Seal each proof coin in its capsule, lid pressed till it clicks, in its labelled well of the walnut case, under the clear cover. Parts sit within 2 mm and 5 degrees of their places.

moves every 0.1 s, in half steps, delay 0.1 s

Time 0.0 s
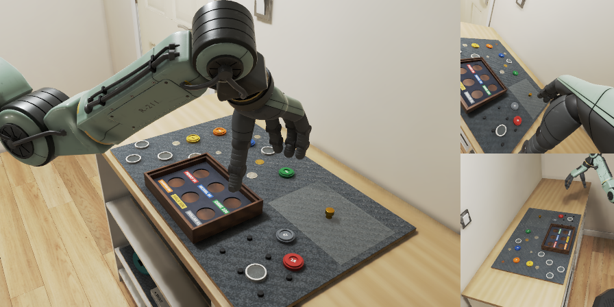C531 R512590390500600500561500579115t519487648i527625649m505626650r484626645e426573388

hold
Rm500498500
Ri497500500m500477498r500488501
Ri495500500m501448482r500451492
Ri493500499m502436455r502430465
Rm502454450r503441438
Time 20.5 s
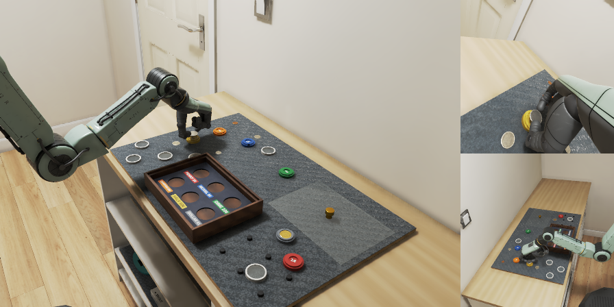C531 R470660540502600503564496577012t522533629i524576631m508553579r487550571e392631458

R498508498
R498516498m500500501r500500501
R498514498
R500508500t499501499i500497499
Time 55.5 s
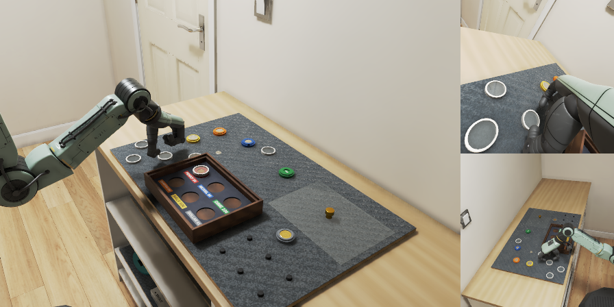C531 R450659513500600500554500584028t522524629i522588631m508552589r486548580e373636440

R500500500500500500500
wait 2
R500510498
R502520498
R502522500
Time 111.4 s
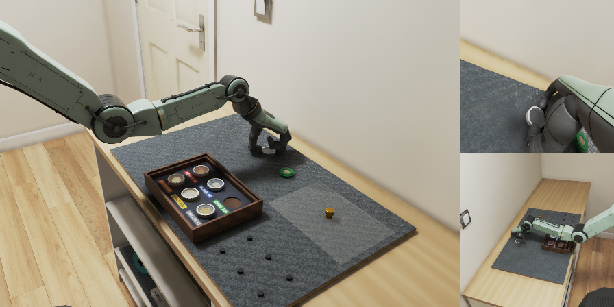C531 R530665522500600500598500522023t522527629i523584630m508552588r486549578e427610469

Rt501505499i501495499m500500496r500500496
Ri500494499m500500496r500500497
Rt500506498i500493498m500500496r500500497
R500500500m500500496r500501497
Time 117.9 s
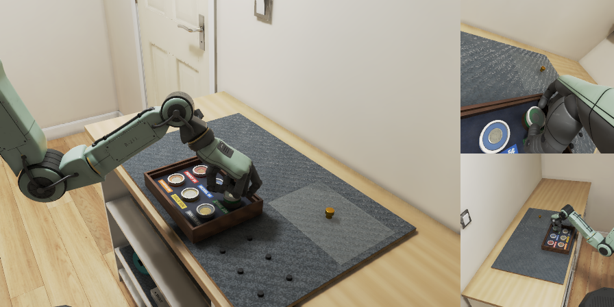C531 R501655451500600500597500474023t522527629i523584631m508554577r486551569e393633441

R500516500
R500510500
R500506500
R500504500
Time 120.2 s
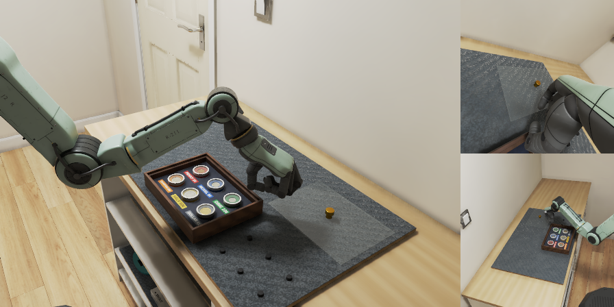C531 R531650447499600500597501474017t522531629i523581630m508552589r486548580e423620442

R594510489i500499500m500501500
R588512488
R580514489t500502500i500498500m500500499r500500499
R569514492i500501500m500500501r500500501
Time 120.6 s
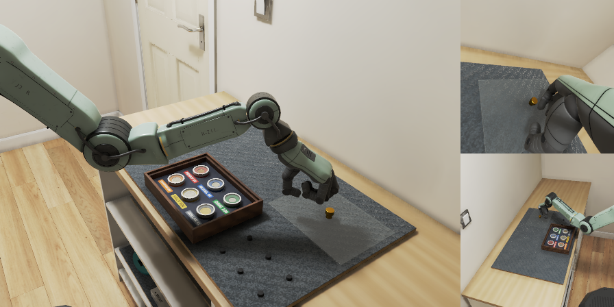C531 R551652444498600500597501474018t522530628i523580630m508553589r486548579e439607441

R549514494i500501500r500500501
R529514495m500500501
R512512497
hold
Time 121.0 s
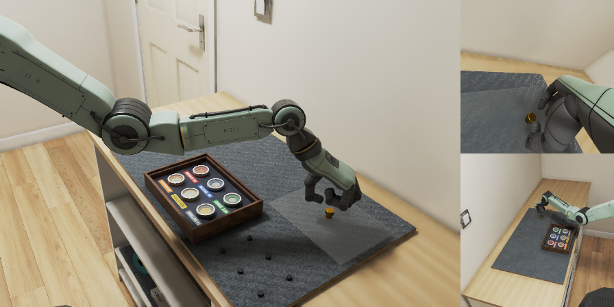C531 R561655443499600500597501474016t522532628i523581630m508553590r486548580e445600441

hold
R500508502
R502514502
R502516502
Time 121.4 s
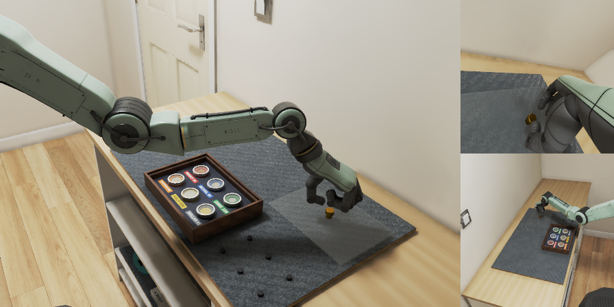C531 R561657443500600500597500474016t522532628i523581630m508553590r486548580e445600441

R502516502
R500522500
R498526500t500501500i500498500
R500520500t500505500i500495500
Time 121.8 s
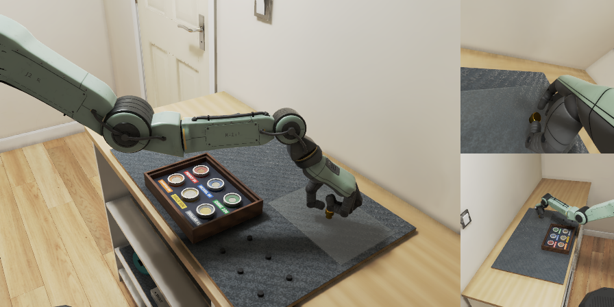C531 R562661444500600500597500474016t522532628i523581630m508553590r486548580e446599441

R500512500
Ri500495500
Rt500498500i500495500
Rt500496500i500495500
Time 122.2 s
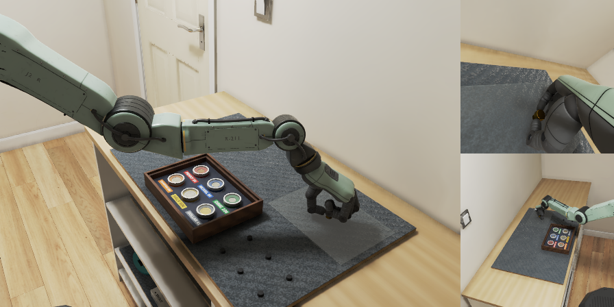C531 R562664444500600500597500474009t522536629i524575631m508553590r486548580e446599441

Rt500498500i500499500
Rt500502499i500498498m500500499r500500499
Rt501505499i501497498m500499496r500500496
Rt501505498i501495497
Ri501496498m500500496r500500496
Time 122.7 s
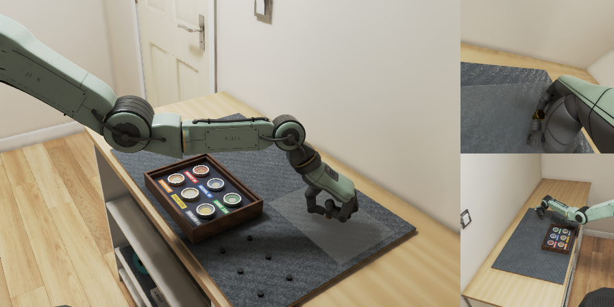C531 R562664443500600500597500474007t522536628i524573630m508552586r486548577e446599441

Rt500505499i501494498m500500496r500500497
Rm500500496r500500497
Rm500500496r500501497
Rm500500496r500501497
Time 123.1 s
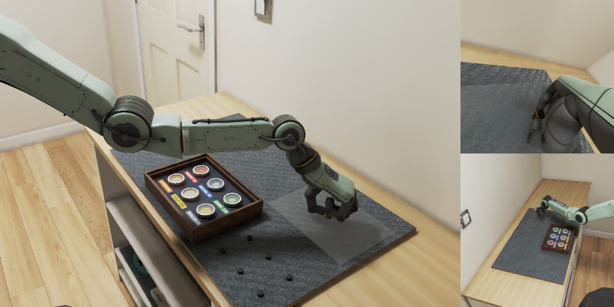C531 R562664443500600500597500474007t522537628i524573630m508552582r486549573e446599441

R500498500m500500496r500501497
R500490500
R498478502m500501497r500501497
R490454503
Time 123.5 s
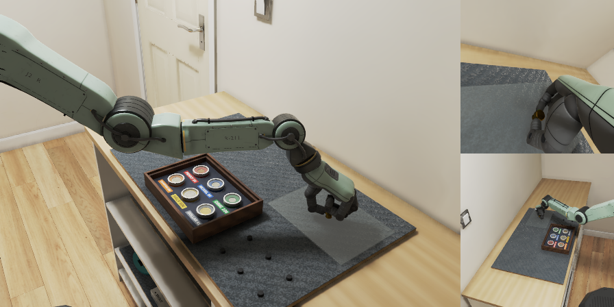C531 R562662444500600500597500474007t522537629i524573631m508552577r486550569e445600441

R477438505
R461440510m500501499r500501499
R446450514500500500500
R436458517
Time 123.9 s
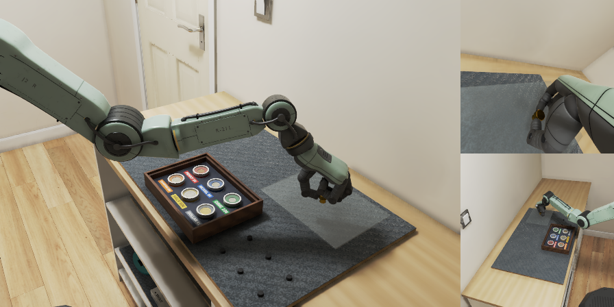C531 R553650445501600500597499474007t522537629i524573631m508554576r486551567e438608442

R423468519
R411478520
R403486521
R399492523
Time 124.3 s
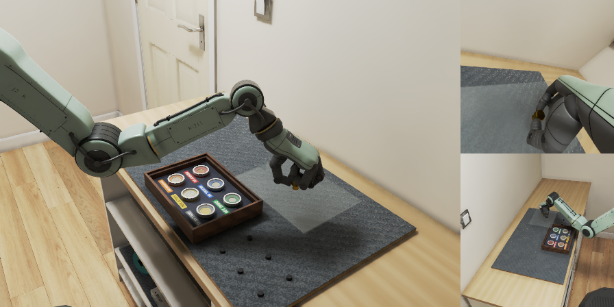C531 R534645450502600500597498474008t522537629i524573631m508554575r486551567e423619443

R397498522500500502500
R397502522
R397506520
R397508520500500502500
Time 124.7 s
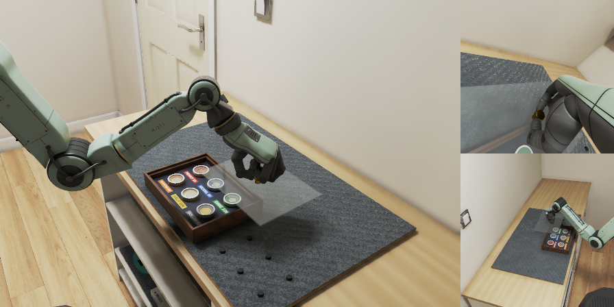C531 R511645454502600500596498474008t522537629i524573631m508554575r486551567e405629443

R397510518
R403512517
R414514514
R430512512
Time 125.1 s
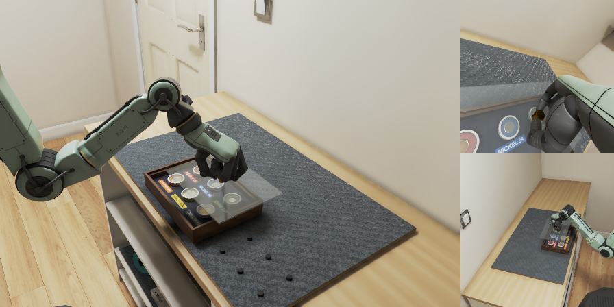C531 R490648458502600500596498474008t522537629i524573631m508554575r486551567e387634442

R453510509
R473506503
R490502503
hold
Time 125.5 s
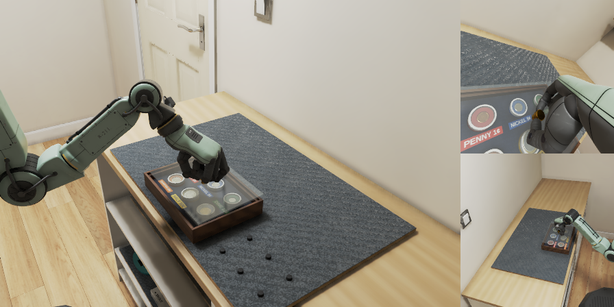C531 R483649459502600500596498474007t522537629i524573631m508554575r486551567e381636440

R500500500
hold
R498498500500500498500
R495500506499502494500
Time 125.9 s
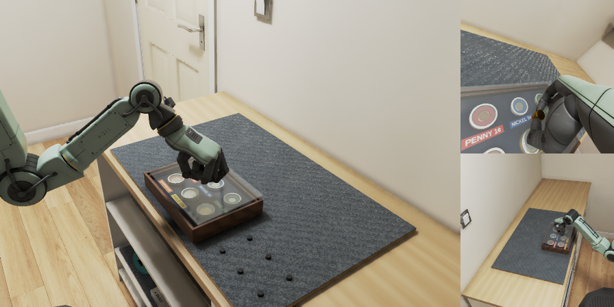C531 R483650459502600500596498474007t522537629i524573631m508554575r486551567e380636440

R491504509497504490500
R491506507497502490500
R492508503499500494500
R490504501
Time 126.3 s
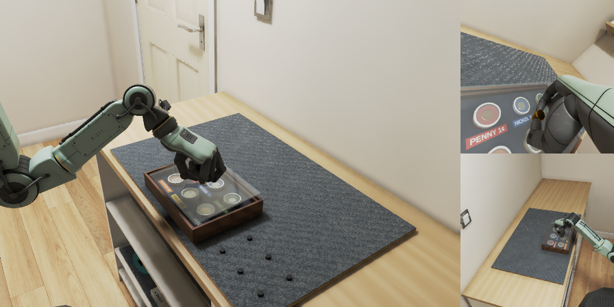C531 R482651461508600498596491472007t522537629i524573631m508554575r486551567e375636439

R488502501
R494504501502500502500
R498508502501500506500
R500510500501500508500
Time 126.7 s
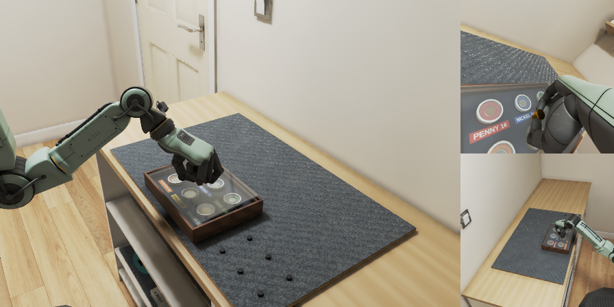C531 R480653461507600498596493472007t522537628i524573631m508554575r486551567e375636439

R500508498501500508500
R500508498501500506500
R502506500
hold
